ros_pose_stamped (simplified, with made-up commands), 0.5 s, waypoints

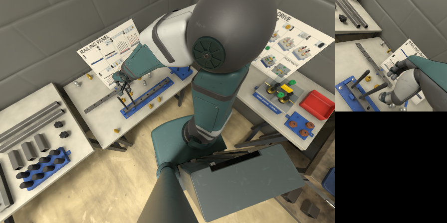R 402 276 247, 0 0 -100, 80 60 0, 45, tips 15 17 125, 24 76 125, 7 77 125. Base. Camera -7 157 814, 35 -10 -93, -28 -96 0
pose: {position: {x: 0.4023, y: 0.2762, z: 0.2471}, orientation: {x: -0.448, y: -0.894, z: 0.000, w: 0.000}}
gripper: {position: 0.0448}
thumb: {thumb_x: 0.0153, thumb_y: 0.0169, thumb_z: 0.1246}
index: {index_x: 0.0240, index_y: 0.0764, index_z: 0.1255}
middle: {middle_x: 0.0066, middle_y: 0.0768, middle_z: 0.1254}
base: {forward: 0.0000, left: 0.0000, turn_left: 0.000}

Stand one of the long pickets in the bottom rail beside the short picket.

pose: {position: {x: 0.4716, y: 0.0934, z: 0.2751}, orientation: {x: -0.620, y: -0.785, z: 0.013, w: -0.013}}
gripper: {position: 0.0456}
thumb: {thumb_x: 0.0154, thumb_y: 0.0163, thumb_z: 0.1246}
index: {index_x: 0.0240, index_y: 0.0767, index_z: 0.1254}
middle: {middle_x: 0.0065, middle_y: 0.0772, middle_z: 0.1254}
base: {forward: -0.0001, left: 0.0000, turn_left: 0.000}
